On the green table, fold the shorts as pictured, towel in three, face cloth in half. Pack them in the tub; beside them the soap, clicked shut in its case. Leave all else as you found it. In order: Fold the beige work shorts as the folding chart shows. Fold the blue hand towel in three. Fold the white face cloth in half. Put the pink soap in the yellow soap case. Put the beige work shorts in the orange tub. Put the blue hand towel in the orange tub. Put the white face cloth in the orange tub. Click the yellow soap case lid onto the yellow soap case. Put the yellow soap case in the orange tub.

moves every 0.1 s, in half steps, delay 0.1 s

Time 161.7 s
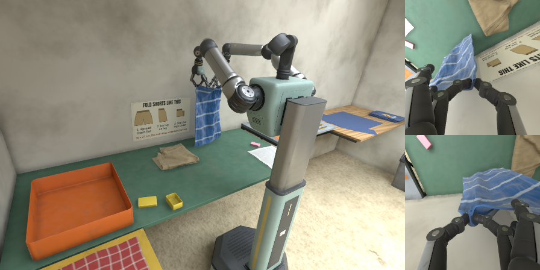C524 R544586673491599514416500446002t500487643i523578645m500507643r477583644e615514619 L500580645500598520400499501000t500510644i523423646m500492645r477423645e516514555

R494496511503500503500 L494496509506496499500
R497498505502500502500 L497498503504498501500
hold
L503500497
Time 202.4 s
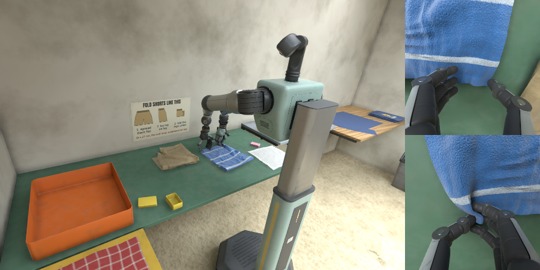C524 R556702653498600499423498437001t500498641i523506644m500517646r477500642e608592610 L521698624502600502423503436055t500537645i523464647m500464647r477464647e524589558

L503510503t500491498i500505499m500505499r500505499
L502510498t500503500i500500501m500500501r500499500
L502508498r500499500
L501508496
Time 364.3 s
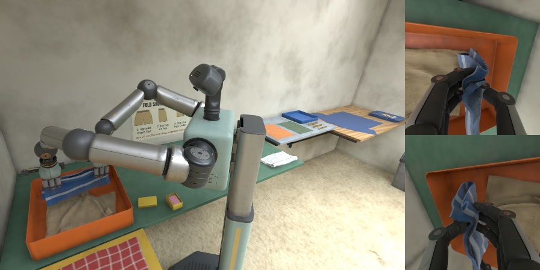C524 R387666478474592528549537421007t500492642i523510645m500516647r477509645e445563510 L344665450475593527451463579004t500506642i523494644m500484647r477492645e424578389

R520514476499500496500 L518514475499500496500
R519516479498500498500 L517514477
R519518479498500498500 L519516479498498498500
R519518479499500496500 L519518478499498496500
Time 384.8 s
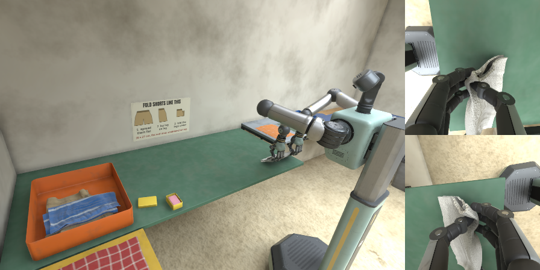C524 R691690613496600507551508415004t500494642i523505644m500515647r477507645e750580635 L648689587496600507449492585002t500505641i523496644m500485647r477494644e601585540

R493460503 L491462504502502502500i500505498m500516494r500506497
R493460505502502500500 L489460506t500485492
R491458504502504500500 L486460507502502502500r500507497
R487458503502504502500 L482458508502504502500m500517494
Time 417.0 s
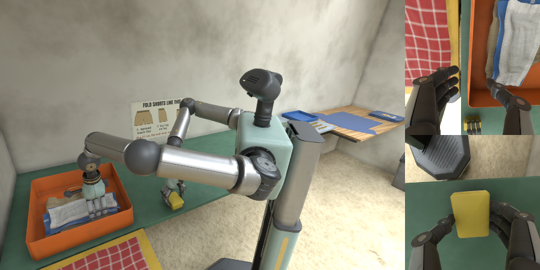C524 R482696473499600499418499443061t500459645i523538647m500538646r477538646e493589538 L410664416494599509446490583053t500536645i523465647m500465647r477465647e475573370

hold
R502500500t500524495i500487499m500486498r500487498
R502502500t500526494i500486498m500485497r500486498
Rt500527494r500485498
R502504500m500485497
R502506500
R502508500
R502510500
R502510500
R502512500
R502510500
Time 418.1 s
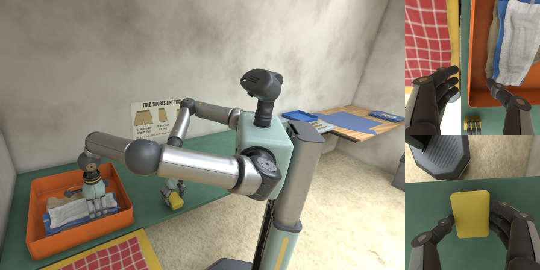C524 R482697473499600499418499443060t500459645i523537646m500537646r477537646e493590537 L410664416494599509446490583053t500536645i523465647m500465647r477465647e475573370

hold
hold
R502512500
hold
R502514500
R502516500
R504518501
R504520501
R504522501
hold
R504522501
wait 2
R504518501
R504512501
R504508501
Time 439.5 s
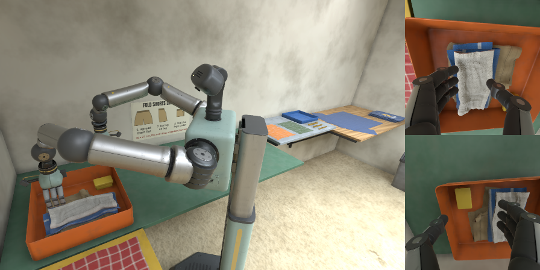C524 R386653495500600500555500416095t500443645i523556647m500556646r477556647e449563533 L362664427495599509447490584053t500536645i523465647m500465647r477465647e427573381

R490504488496516499500t500506500i500495500m500495500r500495500e493502474 L511492494500498500500t500502500m500499500
R487504485496522499500t500507500 L516490493i500498500r500498500
R485506484496526499500t500504500i500495500m500494500r500495500 L516488491498498500500r500499500
R483510484496528499500t500501500i500495500m500494500r500495500 L518488492498496500500t500502500i500498500m500498500r500498500
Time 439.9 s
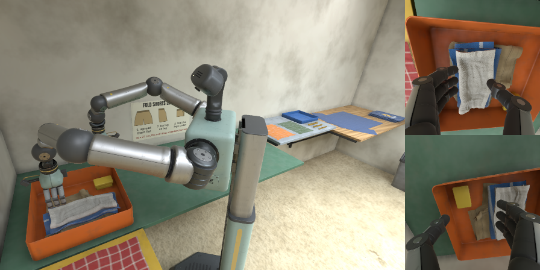C524 R384654493500600498546498411087t500448645i523552646m500552646r477552647e449563530 L364663426495599509446490584055t500537645i523465647m500465647r477465647e428573378

R481510484494528501500t500502500i500495500m500494500r500495500 L518488492498496500500
R480510479494530501500t500505500i500495500m500494500r500495500 L521488490498496500500t500502500i500498500m500497500r500498500
R478510479494532501500t500509500i500495500m500495500r500495500 L522486491498496500500m500498500
R478512479494532501500t500510500i500495500m500495500r500495500 L525486489498496498500t500503500i500497500m500497500r500498500
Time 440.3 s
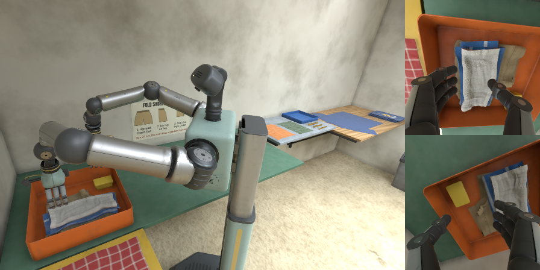C524 R379656489500600494526494404078t500450645i523547646m500546646r477547646e446568526 L367661424495600507444491582058t500539645i523463647m500463647r477463647e429571375

R476512477493532503500t500509500i500494500m500495500r500494500 L527486489498496498500t500502500i500499500m500499500
R476514477493534503500t500507500i500495500m500495500r500495500 L529486488498494500500t500503500i500497500m500497500r500497500
R476516478491534502500i500494500m500494500r500494500 L532486486498494500500t500502500i500499500m500499500r500498500
R474516478491534504500t500504500i500492500m500495500r500492500 L534486487498494498500t500503500i500497500m500497500r500497500
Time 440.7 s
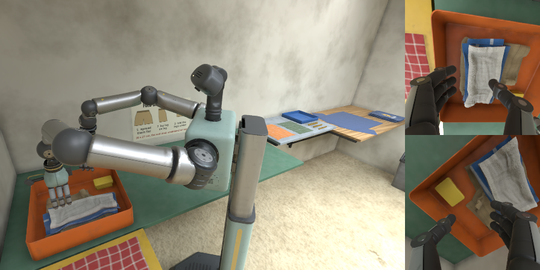C524 R373659484498599490501490401063t500459645i523541646m500540646r477541646e443574521 L373658421495600506441493580062t500541645i523461647m500461647r477461647e431569370

R476516478493534505500t500506500i500494500m500494500r500494500 L535486487498494498500t500502500i500499500m500499500r500499500
R476518478493532505500t500505500i500492500m500492500r500493500 L537486488498494500500t500504500i500496500m500496500r500496500e512484482
R478518479493532505500t500506500m500494500r500494500 L538488486498492500500t500502500i500498500m500498500r500498500e516476485
R479518481495530503500t500505500i500495500m500493500 L540488486498492498500t500504500i500496500m500496500r500496500e514482484
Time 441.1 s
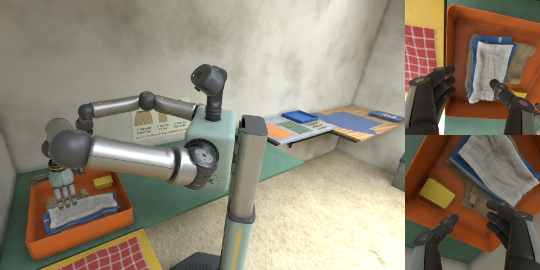C524 R367663478492599486476484404052t500465645i523534647m500534646r477534647e442580517 L380656418496600504437494578066t500543645i523459647m500459647r477459647e434566364

R479518481495528503500t500506500i500494500m500495500r500494500 L542488486498492498500t500502500i500498500m500499500r500499500e512492480
R481520484495526505500t500508500m500495500r500495500 L542490486498492498500t500504500i500496500m500496500r500496500
R483520484495524505500t500506500i500494500m500494500r500494500 L542490485498492498500t500502500i500498500m500498500r500498500
R484520488497520505500t500505500i500495500r500495500 L544490487498492498500t500504500i500496500m500496500r500496500e516486483
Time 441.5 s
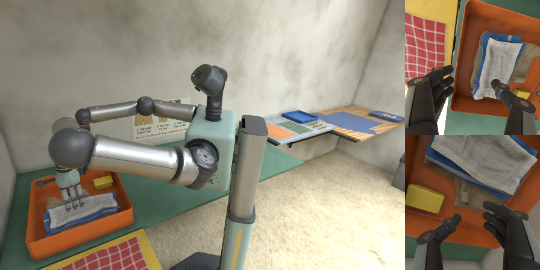C524 R362668474486598484457480412039t500470645i523527647m500527646r477527647e441585513 L388654415497600503433496574072t500546645i523456647m500456647r477456647e438563359

R486518489497518505500t500505500i500495500m500495500r500495500 L544490487498492500500t500502500i500499500m500498500r500498500e519478486
R490518490497516503500t500505500i500495500m500495500r500495500 L544490487498492500500t500504500i500497500m500496500r500496500e517484485
R491518492497514503500t500505500i500495500m500495500r500495500 L544492487498492498500t500502500m500498500r500498500
R493518492497512503500t500505500i500495500m500495500r500495500 L541494488498492498500t500503500i500496500m500497500r500497500
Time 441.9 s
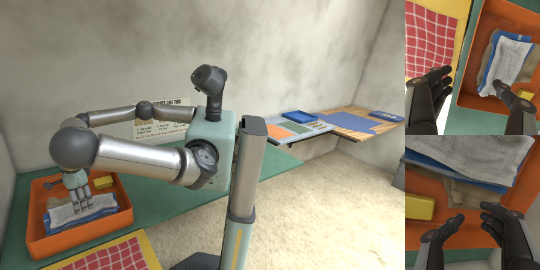C524 R357672471481597484445476420028t500476645i523522646m500521646r477522647e440590509 L397652411497600502428497569078t500549645i523453647m500453647r477453647e442560354

R495518495500510502500t500505500i500495500m500495500r500495500 L539494490498492498500t500501500i500498500m500499500r500499500
R497516497500508502500t500505500i500495500m500495500r500495500 L539494490498492498500t500503500i500497500m500497500r500497500
R500514498t500505500i500495500m500495500r500495500 L537494490498494498500t500502500i500499500m500499500r500499500
R502512500500504502500t500503499i500499500m500499500r500498500 L535494491498494500500t500503500i500497500m500497500r500497500
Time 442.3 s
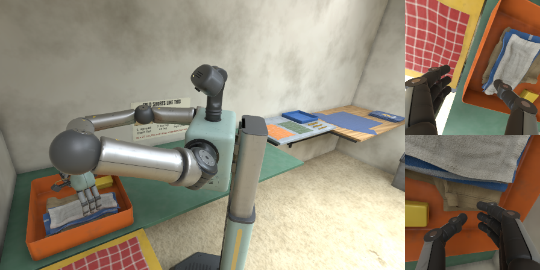C524 R355677469479597485439475424017t500482645i523516647m500516646r477516647e440593505 L405651409499600501424499565082t500551645i523450647m500451647r477451647e445560349

R502512500t500509497i500495499m500496499r500495499 L532494493500494500500i500499500m500499500r500499500
R504510501t500502500i500498500m500498500r500498500 L530496494500494498500t500503500i500498500m500497500r500497500e510494490
R504508501t500505498i500497499m500497499r500497499 L526498493e509488496
Rt500498501i500500501m500500501r500500501 L517498497498498500500
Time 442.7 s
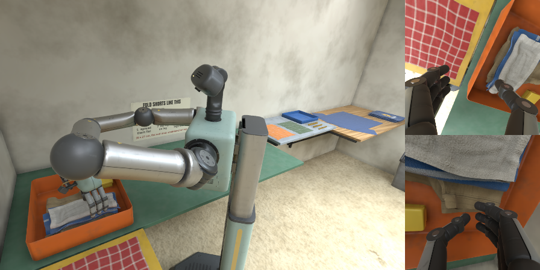C524 R354680469478596485438475426007t500488643i523512646m500512646r477512646e441596503 L412651406500600500421499561087t500553645i523449647m500449647r477449647e448559345

R506502501t500502500i500498500m500499500r500498500
Rt500507498i500496499m500496499r500496499
R505498503t500499501i500499500m500499500r500500499
Ri500502500m500501500r500502500
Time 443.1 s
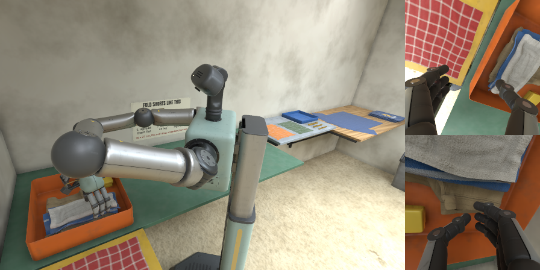C524 R354681469478596485438475425004t500489644i523510646m500511646r477510646e441596502 L414651406500600500421500561090t500554645i523448647m500447647r477447647e449558345

hold
R507496504
R509496504498502500500
R507496504
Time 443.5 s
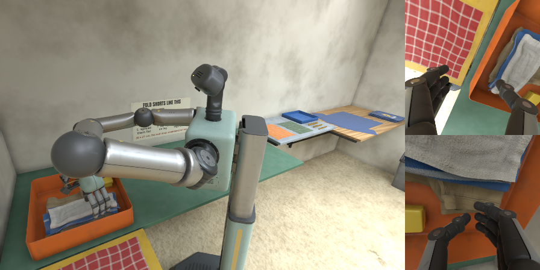C524 R354680469478596485438475425007t500487644i523512646m500511646r477512646e441596503 L414651406500600500421500561090t500554645i523448647m500447647r477447647e449558345

R507498504500500500500
hold
R506498501
R506500501
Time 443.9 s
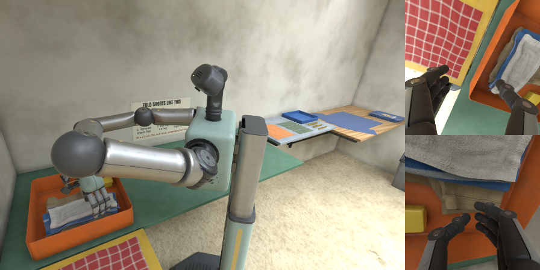C524 R355680469478596485438474426007t500487645i523512646m500512646r477512646e440596504 L414651406500600500421500561090t500554645i523448647m500447647r477447647e449558345

R506506501
R503510503
R503512503
R504512501
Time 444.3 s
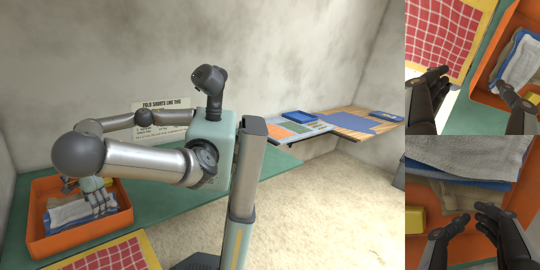C524 R354682469478596485438475426007t500487645i523512646m500512646r477512646e441597503 L414651406500600500421500561090t500554645i523448647m500447647r477447647e449558345

R506512501
R506512501
R505514503
R505514503
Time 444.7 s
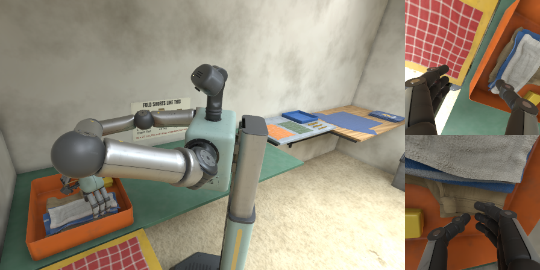C524 R354685469478596485438474426007t500487645i523512646m500512646r477512646e441599501 L414651406500600500421500561090t500554645i523448647m500447647r477447647e449558345

R505514503
R505514503
R505516503
R507516504
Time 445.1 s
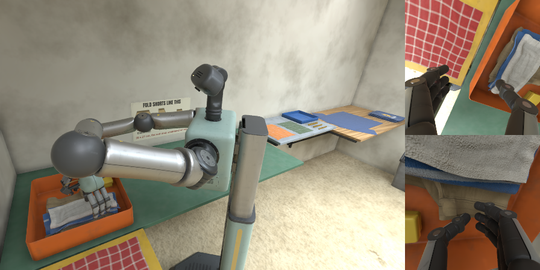C524 R354688469478596485438474426007t500487645i523512646m500512646r477512646e441602499 L414651406500600500421500561090t500554645i523448647m500447647r477447647e449558345

R509516504e501510504
R511516506
R510512508
R514508511
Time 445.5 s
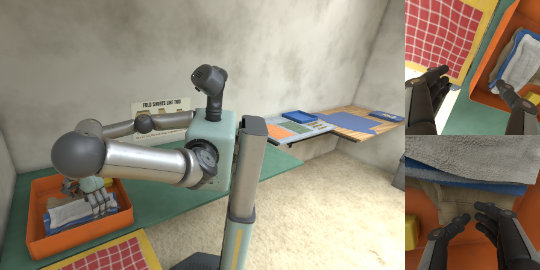C524 R354692469478596485438475426007t500487645i523512646m500512646r477512646e441604500 L414651406500600500421500561090t500554645i523448647m500447647r477447647e449558345

R517506514500500498500
R517502518501500494500
R517502516501500494500
R519502516503500497500
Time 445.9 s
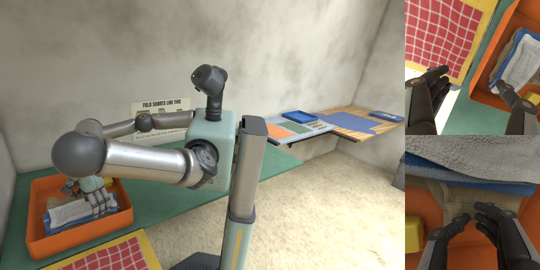C524 R356694472480597486437476426007t500487645i523512646m500512646r477512646e441604503 L414650406500600500421500561090t500554645i523448647m500447647r477447647e449558345

R519504518503500497500
R517504518501500496500
R517504516501500496500
R517504516501500496500
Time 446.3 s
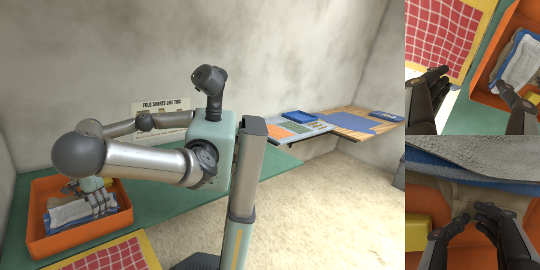C524 R359695475483598487437479425007t500487645i523512646m500512646r477512646e441604506 L414651406500600500421500561090t500554645i523448647m500447647r477447647e449558345

R516504514501500496500
R516504514503502497500
R516504514503502495500
R514504513503500495500
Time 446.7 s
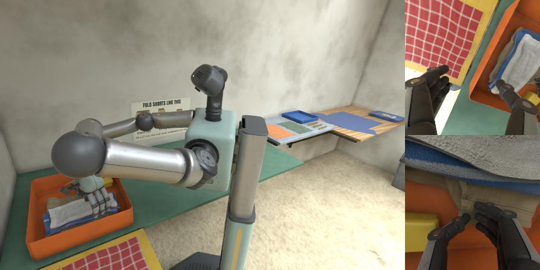C524 R361697478486598489436482425007t500487645i523512646m500512646r477512646e441604508 L414651406500600500421500561090t500554645i523448647m500447647r477447647e449558345

R514504511503500497500
R514502511503500497500
R516502514503500497500
R514502511503500497500
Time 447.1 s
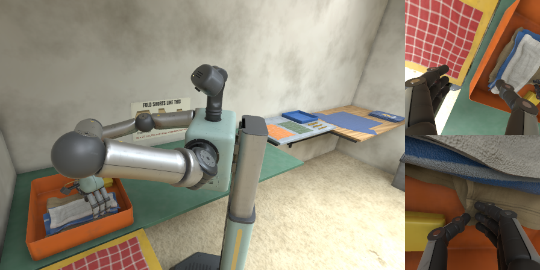C524 R363698480489599491435486425007t500487645i523513646m500512646r477512646e441605506 L414651406500600500421500561090t500554645i523448647m500447647r477447647e449558345

R514500513505500497500
R512500509i500499500
hold
hold
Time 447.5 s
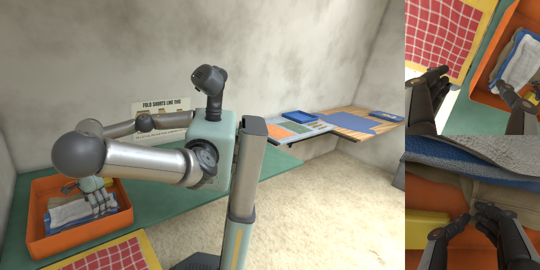C524 R365699482491599493435489425007t500487645i523513646m500512646r477512646e441605506 L414651406500600500421500561090t500554645i523448647m500447647r477447647e449558345

hold
Rt500499500
R505498503
R505492503t500498500
R505486503500500500500t500497501i500501500m500501500r500501500
R507480504
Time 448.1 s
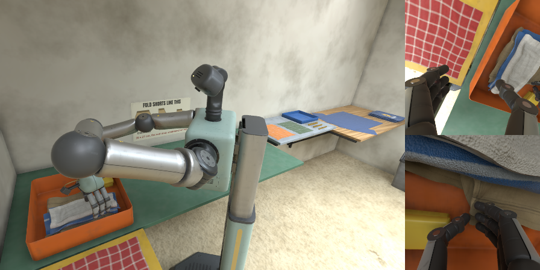C524 R365698482491599493435489425008t500486645i523512647m500512646r477512646e441604506 L414651406500600500421500561090t500554645i523448647m500447647r477447647e449558345

R508474502t500498500i500502500m500503500r500503500
R508468502i500502500
R508466502
R507462504t500497500i500504500m500503500r500503500
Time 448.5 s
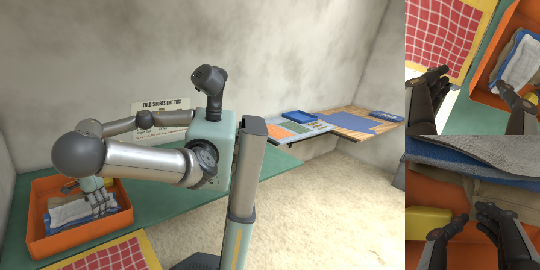C524 R365693482491599493435489425012t500484645i523514647m500514646r477514646e440601509 L414651406500600500421500561090t500554645i523448647m500447647r477447647e449558345

R507458504500498500500t500498500i500502500m500502500r500502500
R510458502t500495500i500505500m500505500r500505500
R510458500500498500500t500498500i500501500m500502500r500502500
R510458500t500495500i500504500m500504500r500504500
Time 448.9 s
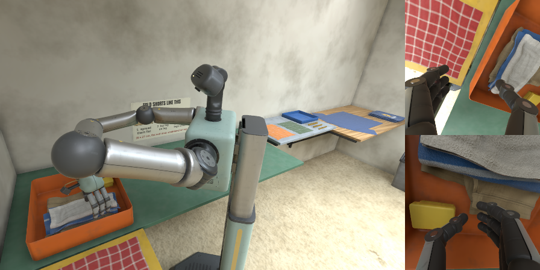C524 R366685482491599494436489424017t500482645i523517647m500517646r477517646e440595512 L414651406500600500421500561090t500554645i523448647m500447647r477447647e449558345

R510460502500498500500t500498500i500502500m500501500r500501500
R510462502t500495500i500505500m500505500r500505500
R510468500498498500500t500498500i500502500m500502500r500502500
R508474502t500496500i500504500m500505500r500505500e503478497
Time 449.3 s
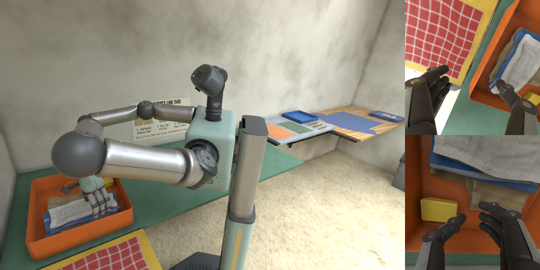C524 R367677482491599494437490423024t500478645i523520647m500520646r477520646e440590515 L414651406500600500421500561090t500554645i523448647m500447647r477447647e449558345

R508480502500498500500t500493500i500506500m500506500r500506500
R506486501t500494500i500506500m500506500r500506500
hold
hold
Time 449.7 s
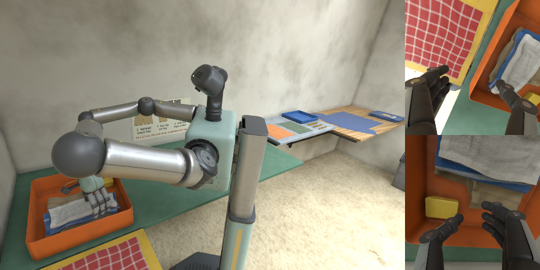C524 R368672482491599493438489423036t500473645i523526647m500526646r477526646e441586517 L414651406500600500421500561090t500554645i523448647m500447647r477447647e449558345

hold
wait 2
R504500501
R502500500
hold
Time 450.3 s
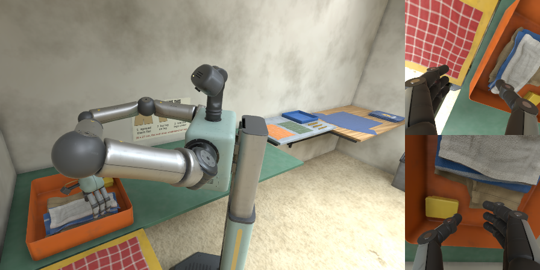C524 R368673482492599493438489423040t500471645i523528647m500528646r477528646e441586517 L414651406500600500421500561090t500554645i523448647m500447647r477447647e449558345

hold
hold
R508490502500496500500t500497500i500502500m500502500r500502500
R514480503500494498500t500498500
R518474504502490498500t500496500i500504500m500504500r500504500e502478498
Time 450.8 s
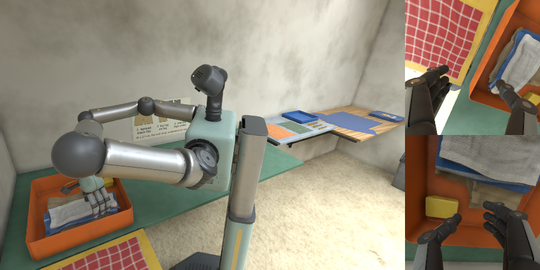C524 R368672482492599493439489422041t500470645i523529647m500529647r477529646e441586516 L414651406500600500421500561090t500554645i523448647m500447647r477447647e449558345

R520474504502488498500t500499500i500501500m500501500r500501500e505470505
R523472505500488498500t500496500i500504500m500504500r500504500
R527470506500486498500t500498500i500501500m500501500r500501500
R534468505502484500500t500495500i500505500m500505500r500505500e508466520
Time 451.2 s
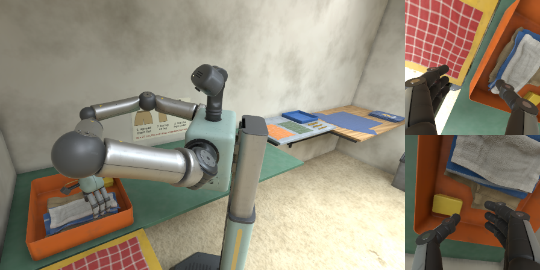C524 R372666482494600493446491416047t500467645i523531647m500532647r477532646e442580519 L414651406500600500421500561090t500554645i523448647m500447647r477447647e449558345

R540468506502482498500t500498500i500501500m500501500r500501500e513458523
R545468508502480498500t500496500i500504500m500504500r500504500
R552468507502478498500t500499500i500501500m500501500r500501500
R558468506502478498500t500495500i500505500m500505500r500505500
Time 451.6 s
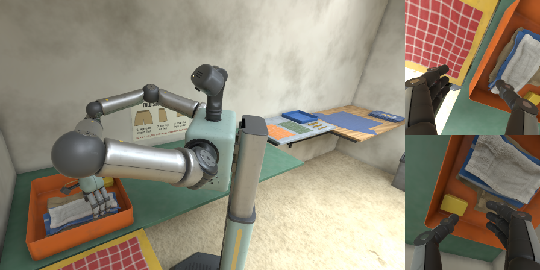C524 R380659483495600495458493409053t500464645i523534647m500534646r477534646e445571526 L414651406500600500421500561090t500554645i523448647m500447647r477447647e449558345

R564470508502476498500t500498500i500502500m500501500r500501500e522456529
R569472511503474497500t500495500i500505500m500504500r500504500e526452530
R575472512503474497500t500499500i500501500m500501500r500501500e527462536
R579476511502474498500t500495500i500504500m500505500r500505500e526474540
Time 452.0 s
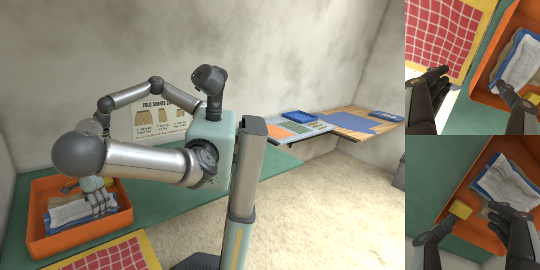C524 R394653485497600496476495403059t500461645i523538647m500537646r477537646e450562534 L414650406500600500421500561090t500554645i523448647m500447647r477447647e449558345

R581480511502474498500t500499500i500501500m500502500r500502500e527478538
R582480509502474498500t500495500i500504500m500505500r500505500e527480538
R584482510502474498500t500498500i500501500m500501500r500501500e525480534
R584486510502476498500t500495500i500505500m500504500r500504500
